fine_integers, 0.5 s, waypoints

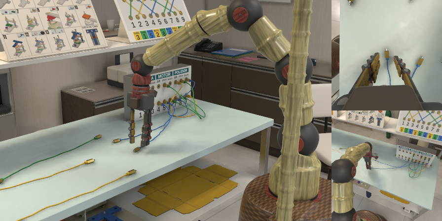R 572 176 864, -1 10 -100, 99 17 1, 44. Base. Camera -499 1280 1467, 62 -73 -30, -76 -65 0
57206,17641,86409,-19764,-23499,-1025,4417,0,0,0

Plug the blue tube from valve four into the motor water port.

57384,17310,83812,-19712,-23434,-986,2479,-6,0,-1
